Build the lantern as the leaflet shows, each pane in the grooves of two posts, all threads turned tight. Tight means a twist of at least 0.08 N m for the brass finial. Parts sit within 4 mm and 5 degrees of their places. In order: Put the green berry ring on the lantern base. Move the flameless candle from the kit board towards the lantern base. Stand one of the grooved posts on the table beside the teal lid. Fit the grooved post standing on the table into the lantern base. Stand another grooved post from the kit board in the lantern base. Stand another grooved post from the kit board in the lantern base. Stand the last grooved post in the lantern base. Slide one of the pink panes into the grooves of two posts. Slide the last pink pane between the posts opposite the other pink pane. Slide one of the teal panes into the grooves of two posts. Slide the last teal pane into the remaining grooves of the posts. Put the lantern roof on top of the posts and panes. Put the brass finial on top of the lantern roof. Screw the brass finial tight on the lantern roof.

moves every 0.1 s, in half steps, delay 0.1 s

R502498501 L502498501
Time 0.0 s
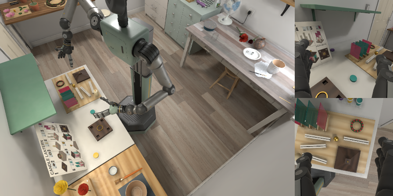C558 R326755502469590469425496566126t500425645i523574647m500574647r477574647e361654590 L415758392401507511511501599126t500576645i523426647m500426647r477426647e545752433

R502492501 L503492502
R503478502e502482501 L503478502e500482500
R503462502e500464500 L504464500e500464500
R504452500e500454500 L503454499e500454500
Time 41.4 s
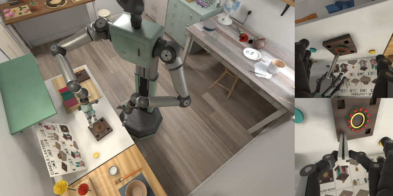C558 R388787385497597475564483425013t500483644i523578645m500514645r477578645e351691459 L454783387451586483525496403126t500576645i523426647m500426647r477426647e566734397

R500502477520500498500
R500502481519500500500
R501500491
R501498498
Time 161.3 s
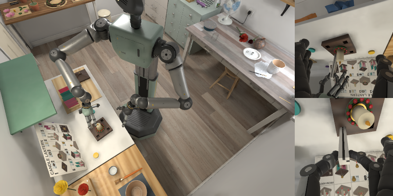C558 R388787381484596475564491423013t500484644i523578645m500515646r477578645e354688449 L454783386451586484525496403126t500576645i523426647m500426647r477426647e566729390

hold
hold
R500504493507500500500
R500508484513500498500
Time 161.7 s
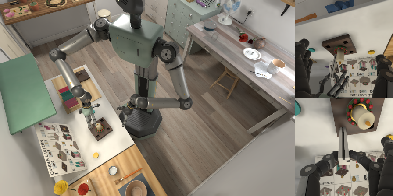C558 R388788380484596477564492423013t500484644i523578645m500515646r477578645e355689448 L454783386451586484525496403126t500576645i523426647m500426647r477426647e566729390

R500510481514500499500
R499512486512500500500
R501506494
R501504503
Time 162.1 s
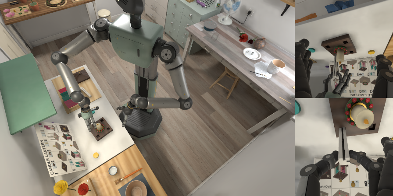C558 R388789377485598484564497423013t500484644i523578645m500515646r477578645e359689442 L454783386451586484525496403126t500576645i523426647m500426647r477426647e566729390

hold
hold
Rt500518492m500471485
Rt500506498m500489497
Rt500499500m500500501
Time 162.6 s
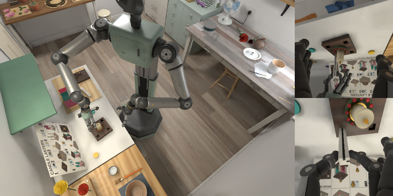C558 R388789377485598484564497423014t500483644i523578645m500515646r477578645e359689442 L454783386451586484525496403126t500576645i523426647m500426647r477426647e566729390

Rm500501500
Rt500499500
Rm500500499
Rt500497500m500502499
Rt500493500i500508496m500507500r500508496
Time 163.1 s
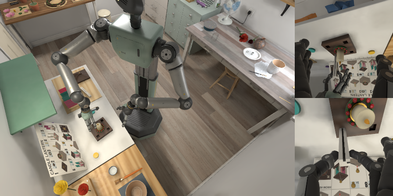C558 R387790377485598484564498423018t500482644i523578645m500517646r477578645e359689442 L453783386451586484525496403126t500576645i523426647m500426647r477426647e566729390

Rt500491500i500514492m500508500r500514492
Rt500495500i500516491m500505500r500517489
Ri500515490m500502500r500515490
Ri500512491r500511492
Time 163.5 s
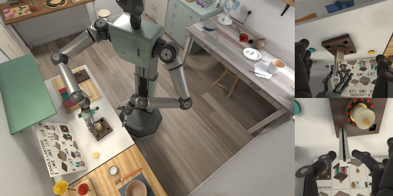C558 R387790377485598484564498423032t500475644i523595636m500524646r477594636e359689442 L454783386451586484525496403126t500576645i523426647m500426647r477426647e566729390

R502496501i500506495r500508494
R502490501r500505496
R501480503i500504496
R497464512500496500500e491476504
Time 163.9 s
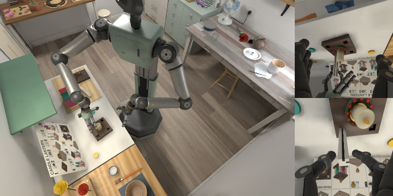C558 R388789377485598484564498423032t500475644i523599632m500524646r477602630e358688442 L454783386451586484525496403126t500576645i523426647m500426647r477426647e566729390

R497452524502490501500i500504496
R490452550501478503500i500502498
R484460577500466504500
R476474600499454506500
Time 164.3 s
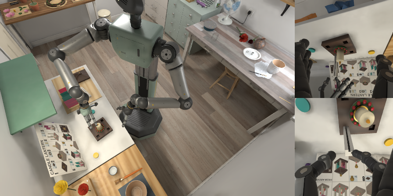C558 R386780384485597483573499431032t500475644i523599633m500524646r477603629e351682451 L454783386451586484525496403126t500576645i523426647m500426647r477426647e566729390

R474486611496444510500
R475500614501438514500i500502498
R477512615506434518500e467490604
R480522605510432518500e481494589
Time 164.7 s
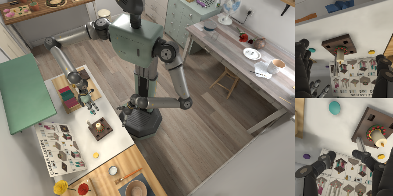C558 R381778408486596477594506467032t500475644i523597634m500524646r477603629e342679475 L453783386451586484525496403126t500576645i523426647m500426647r477426647e566729390

R478530601514432520500i500503498e488498582
R478538597519434519500e493502566
R479544592525436517500i500504497e496506549
R478548590530438512500i500505496e500506531
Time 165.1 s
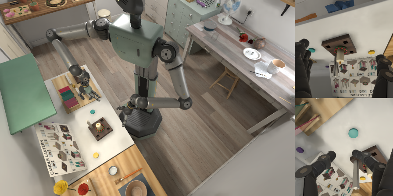C558 R376785430483597481596520518032t500475644i523598633m500524646r477603629e341680490 L453783386451586484525496403126t500576645i523426647m500426647r477426647e566729390

R477554584535442505500e502506513
R476562577538446500500
R478566571537450497500
R483562555529462494500
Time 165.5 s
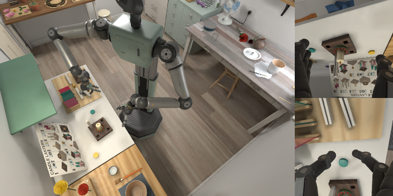C558 R371798448485599500579512560032t500475644i523602630m500524646r477603629e341682491 L453783386451586484525496403126t500576645i523426647m500426647r477426647e566729390

R489554538520474494500
R493540524514482497500
R498522511505490499500
R500510504
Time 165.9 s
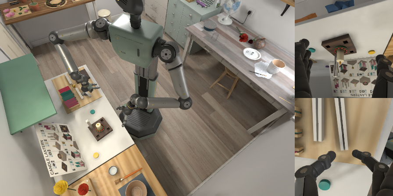C558 R368809456487598512566500575032t500475644i523602629m500524646r477603629e342686488 L453783386451586484525496403126t500576645i523426647m500426647r477426647e566729390

R502502501
hold
hold
R500510500
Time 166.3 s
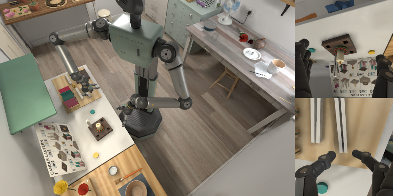C558 R368810456487599512566500575032t500475644i523602629m500524646r477603629e342686488 L453783386451586484525496403126t500576645i523426647m500426647r477426647e566729390

R499524502
R498534503
R497538505
R498530503
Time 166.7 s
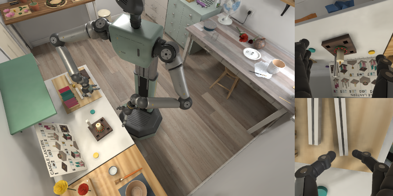C558 R367817456487598512566500575032t500475644i523603629m500524646r477602629e343690486 L453783386451586484525496403126t500576645i523426647m500426647r477426647e566729390

R501518503
R501506503
hold
hold
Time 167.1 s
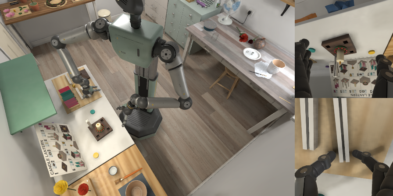C558 R367819456487599512566500575032t500475644i523603629m500524646r477602629e343691485 L453783386451586484525496403126t500576645i523426647m500426647r477426647e566729390

hold
R502500501m500499500
Rt500504500m500496500
R502498501
Rm500496500
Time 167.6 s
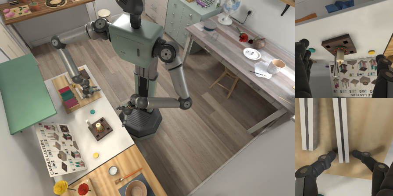C558 R367820456487599512566500575029t500476644i523603629m500522646r477602629e343691485 L453783386451586484525496403126t500576645i523426647m500426647r477426647e566729390

Rt500504500m500496500
Rm500496500
Rt500503500m500496500
Rt500504500m500496500
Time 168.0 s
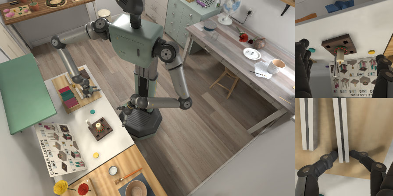C558 R367819456487599512566500575020t500480644i523603629m500518646r477602629e343691485 L453783386451586484525496403126t500576645i523426647m500426647r477426647e566729390

Rm500496500
Rt500499500i500499500m500499499
Ri500498501m500499499r500499501
R501490503i500498502
R497478505498500499500t500501500m500499500r500498501e494482510
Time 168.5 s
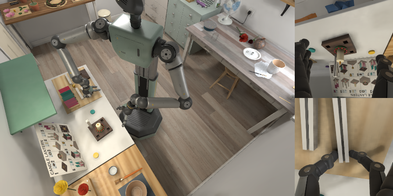C558 R367819456487598512566500575019t500480645i523601630m500516646r477602630e343691486 L453783386451586484525496403126t500576645i523426647m500426647r477426647e566729390

R493462507497500498500t500501500i500498502
R489448510496500495500i500499501
R482436517496500495500r500499501
R475432525496500495500i500499500
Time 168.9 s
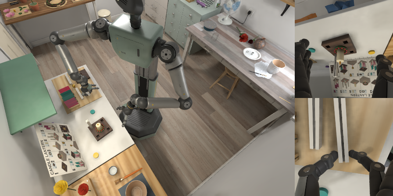C558 R365810458490599509566500575019t500480645i523600632m500517646r477600631e341683496 L453783386451586484525496403126t500576645i523426647m500426647r477426647e566729390

R467432531496500495500i500500499
R459438536496500495500i500500499
R453446542494500494500i500501500
R448454548494500494500i500500501
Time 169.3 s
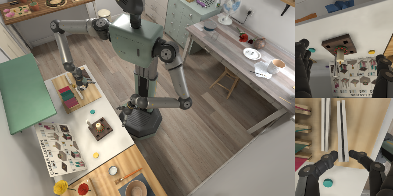C558 R357796465494600506566500575019t500480645i523599631m500517646r477599632e344674517 L453783386451586484525496403126t500576645i523426647m500426647r477426647e566729390

R445468548494500494500
R444478550496500495500
R449486546496500495500i500500499
R457494539
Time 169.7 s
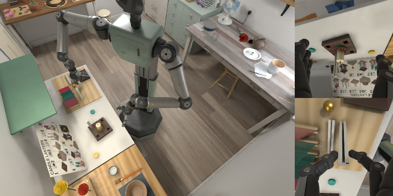C558 R345790476498600502566500575019t500480645i523599632m500517646r477599632e350670533 L453783386451586484525496403126t500576645i523426647m500426647r477426647e566729389

R472498527497500498500
R481498519
R491498511
hold
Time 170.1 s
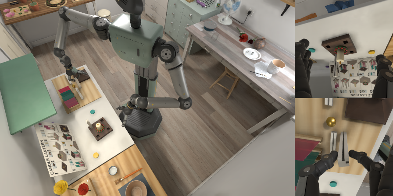C558 R338790482500600500566500575019t500480645i523596635m500517646r477599632e352669536 L453783386451586484525496403126t500576645i523426647m500426647r477426647e566729389

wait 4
R504498500
hold
hold
hold
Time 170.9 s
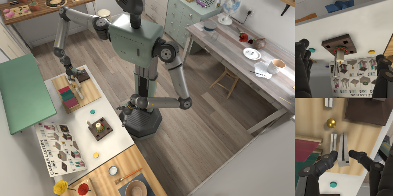C558 R339790481500600500566500575019t500480645i523596635m500517646r477599632e351669536 L453783386451586484525496403126t500576645i523426647m500426647r477426647e566729389

Rt500506498m500490496r500499501
Rt500515495i500502498m500477490r500495504
R502490501t500523489i500499500m500467481r500494505
R503480499t500525488i500497502m500466480r500494505
R509466489i500497502m500466480r500493505e509502512
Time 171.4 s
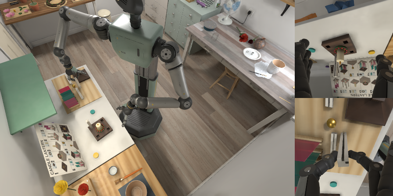C558 R339788481500600500566500575014t500483644i523592638m500514645r477594636e352668537 L453783386451586484525496403126t500576645i523426647m500426647r477426647e566729389

R517456475i500499501
R533454450496502502500m500465480
R547456428493502503500i500501499r500496502
R560458410491502504500r500496502
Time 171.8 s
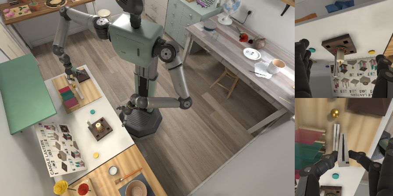C558 R345779471499600497567503574013t500483644i523589640m500514645r477588640e351669536 L453783386451586484525496403126t500576645i523426647m500426647r477426647e566729390

R569460399486502503500r500496502
R574460395485504502500i500497502r500495503
R574458398483504501500i500496503r500495503
R575456400482504498500
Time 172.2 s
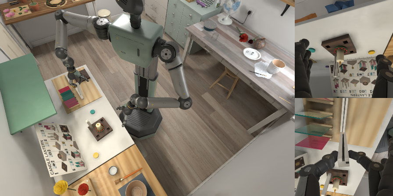C558 R359771448496599486568513572013t500483644i523587641m500514645r477583643e345670523 L453783386451586484525496403126t500576645i523426647m500426647r477426647e566729390

R575454400483504494500i500499500r500498501
R574454398485504493500i500503498e474492404
R573456399488504493500
R574454398488504493500
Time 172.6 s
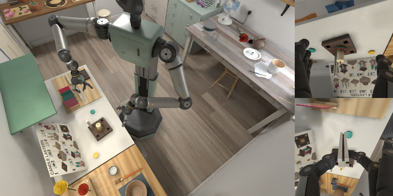C558 R375761425500597475571518568013t500483644i523585642m500514645r477581644e340669503 L453783386451586484525496403126t500576645i523426647m500426647r477426647e566729390

R576456399491504492500
R575460396493502493500
R575468393491502495500
R570484393493504496500e524490372
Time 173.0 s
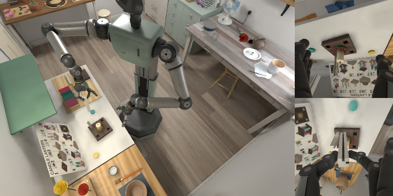C558 R390753402504595469573518565013t500483644i523587641m500514645r477581644e341667477 L453783386451586484525496403126t500576645i523426647m500426647r477426647e566729390

R565504390
R554534397497502501500
R546562406498502503500
R530584424500502504500
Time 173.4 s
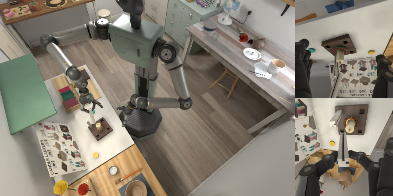C558 R402759378503595468575519563013t500483644i523587641m500514645r477581644e350670451 L454783386451586484525496403126t500576645i523426647m500426647r477426647e566729390

R519596441501502505500
R509590463e536548456
R504578479e526538473
R497552489499500502500e514528488
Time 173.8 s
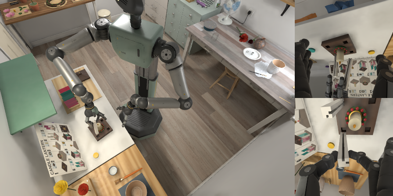C558 R405779368500595469575521563013t500483644i523587641m500514645r477581644e358680440 L454783386451586484525496403126t500576645i523426647m500426647r477426647e566729390

R498530496
R499512502
hold
hold
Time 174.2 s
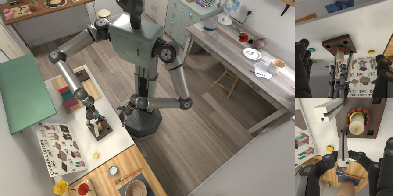C558 R404783367500595469575521563013t500483644i523587641m500514645r477581644e359682439 L454783386451586484525496403126t500576645i523426647m500426647r477426647e566729390

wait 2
R499498502
R498498503
R498498503
hold
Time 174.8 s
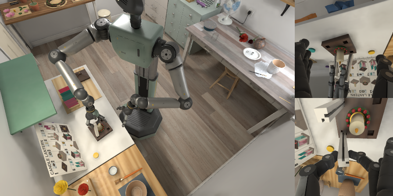C558 R404783368500595469575521563013t500483644i523587641m500514645r477581644e359682440 L454783386451586484525496403126t500576645i523426647m500426647r477426647e566729390

hold
R498498499498502499500
R498502499498502496500
R497510501
R498516503498500499500
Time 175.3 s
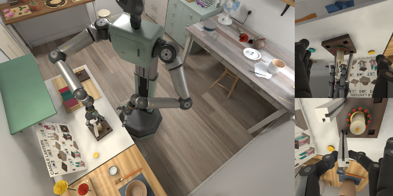C558 R403784367501595468576520562013t500483644i523587641m500514645r477581644e358683441 L454783386451586484525496403126t500576645i523426647m500426647r477426647e566729390

R501516505
R501510505
R502504504503500499500
R502500501507500500500
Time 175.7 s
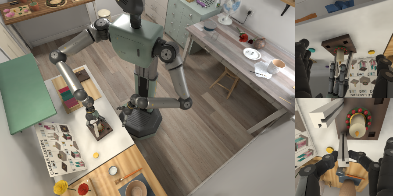C558 R403787368501595468576521562013t500483644i523587641m500514645r477581644e359685441 L454783386451586484525496403126t500576645i523426647m500426647r477426647e566729390

R500500488514500499500
R500500477522500499500
R500500474524500498500
R500500477520500498500
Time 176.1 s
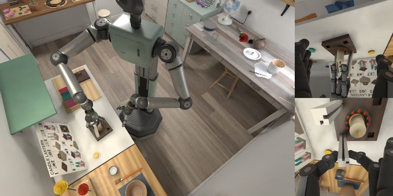C558 R403787364502598479576512564013t500483644i523587641m500514646r477581644e365684433 L453783386451586484525496403126t500576645i523426647m500426647r477426647e566729390

R500500488512500500500
hold
R500498504
hold
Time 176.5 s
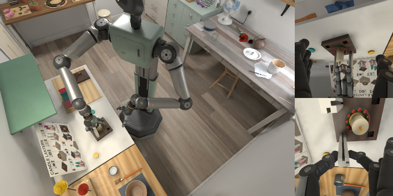C558 R403787362502599487576507565013t500483644i523587641m500514646r477581644e369684429 L454783386451586484525496403126t500576645i523426647m500426647r477426647e566729390

R500500500
R500506493507500500500
R499510486513500498500
R502510482514502499500
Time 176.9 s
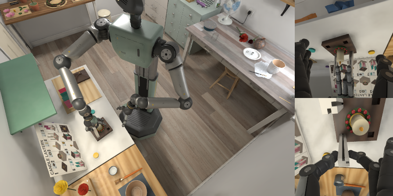C558 R403788361502599490576505565013t500483644i523587641m500514646r477581644e372684426 L453783386451586484525496403126t500576645i523426647m500426647r477426647e566729390

R501510487512500500500
R500504496
R499500502
hold
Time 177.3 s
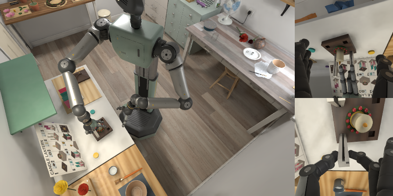C558 R403790358503600497576500565013t500483644i523587641m500514646r477581644e378685422 L454783386451586484525496403126t500576645i523426647m500426647r477426647e566729390

hold
Rt500518492i500501499m500473486
Rt500506498i500501500m500490497
Rt500499500m500500501
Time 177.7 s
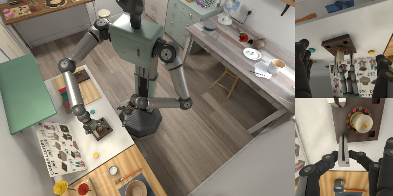C558 R403790358503600496576500565014t500483644i523586642m500514646r477581644e378685422 L454783386451586484525496403126t500576645i523426647m500426647r477426647e566729390

Ri500501499m500501500
Rt500499500
Rm500500499
Rt500497500m500502499
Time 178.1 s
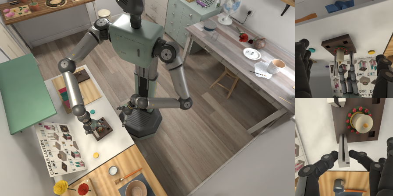C558 R403790358503600496576500565018t500481644i523587641m500517646r477581644e378685422 L454783386451586484525496403126t500576645i523426647m500426647r477426647e566729390

Rt500493500i500506497m500507500r500507496
Rt500492500i500511493m500508500r500513492
Rt500495501i500512491m500506501r500514492
Rt500498501i500510492r500513491
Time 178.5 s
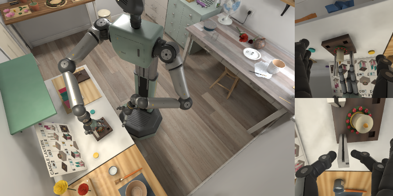C558 R403790358503600496576500565031t500474644i523595636m500523646r477591638e378685422 L454783386451586484525496403126t500576645i523426647m500426647r477426647e566729390

R501488503i500507494r500511492
R498476503
R490462513i500503498r500505496
R480452530497500501500
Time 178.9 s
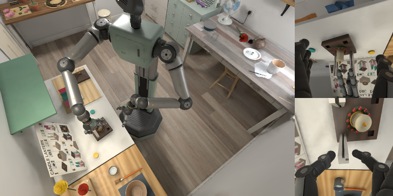C558 R402786359503600496576500565033t500474645i523602630m500524647r477601631e375682424 L454783386451586484525496403126t500576645i523426647m500426647r477426647e566729390

R459452555492502502500
R443460582488502504500e411472581
R431470601481500507500e406476604
R427478615478500510500e406480628
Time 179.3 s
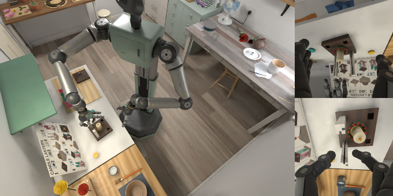C558 R391777374499599487576509564033t500474645i523603629m500524647r477602629e357676441 L454783386451586484525496403126t500576645i523426647m500426647r477426647e566728390

R432484620478500513500
R434488619479502515500
R436492620485502517500
R435494622492502516500
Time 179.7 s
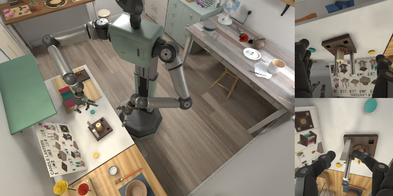C558 R376775400488595473575527561033t500474645i523603629m500524647r477602629e342674472 L453783386451586484525496403126t500576645i523426647m500426647r477426647e566729390

R436494620498504515500
R438498621504504512500
R436500620507504511500
R437502619511504509500
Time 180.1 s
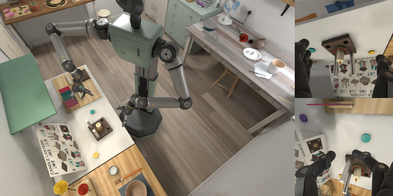C558 R362774427478594474574533559033t500474645i523603629m500524647r477602629e340673501 L453783386451586484525496403126t500576645i523426647m500426647r477426647e566729390

R439506620513504506500
R436510616513504501500
R434516616514502492500
R432524611513502482500e544492597
